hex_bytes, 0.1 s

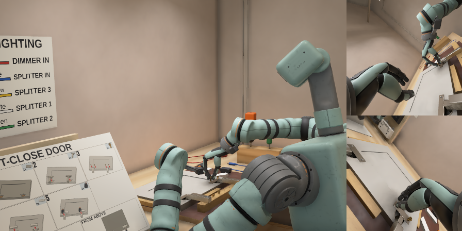R 124 424 1400, -7 100 3, -89 -7 46, 2, tips 13 32 105, 18 47 105, 4 47 106. L 3 355 1250, 0 79 61, -1 61 -79, 22, tips 13 -22 104, 18 -56 105, 4 -57 106. Base. Camera 490, 0 15 99, 100 2 0

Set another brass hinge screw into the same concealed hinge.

80D80180E800800800FFF800800800800800800800800800800800800800800800BB8800800800800800800800800800800800800
